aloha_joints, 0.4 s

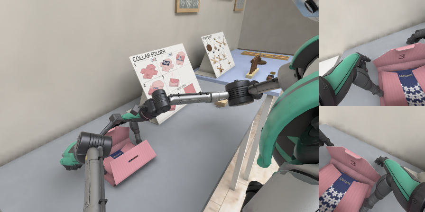R joints 61 20 -67 89 22 -65 73, 589 43 838, 10 27 -96, 99 -3 10, 96, tips 15 -35 109, 21 122 113, 4 123 115, -13 123 111, -28 118 91. L joints 43 54 -45 105 36 -54 60, 581 210 847, 15 -28 -95, -98 -17 -10, 71, tips 15 12 123, 15 -104 124, 6 -43 74, -10 -40 66, -21 -39 60. Torso joints 235. Base. Camera 134 456 1289, 51 -73 -46, -81 -58 1
[0.745, 0.937, -0.784, 1.841, 0.632, -0.950, 1.050, 0.74, 0.015, 0.012, 0.123, 0.015, -0.104, 0.124, 0.006, -0.043, 0.074, -0.010, -0.040, 0.066, -0.021, -0.039, 0.060, 1.058, 0.345, -1.172, 1.561, 0.385, -1.134, 1.267, 1.00, 0.015, -0.035, 0.109, 0.021, 0.122, 0.113, 0.004, 0.123, 0.115, -0.013, 0.123, 0.111, -0.028, 0.118, 0.091, 0.235, 0.000, 0.000, 0.000]

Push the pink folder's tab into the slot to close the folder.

[0.698, 0.871, -0.780, 1.934, 0.403, -1.139, 1.316, 0.73, 0.017, 0.011, 0.123, 0.016, -0.106, 0.124, 0.006, -0.043, 0.074, -0.010, -0.040, 0.066, -0.021, -0.040, 0.059, 1.104, 0.396, -1.181, 1.498, 0.577, -0.975, 1.033, 1.00, 0.015, -0.034, 0.109, 0.021, 0.123, 0.114, 0.004, 0.123, 0.114, -0.013, 0.123, 0.112, -0.029, 0.119, 0.091, 0.235, 0.000, 0.000, 0.000]
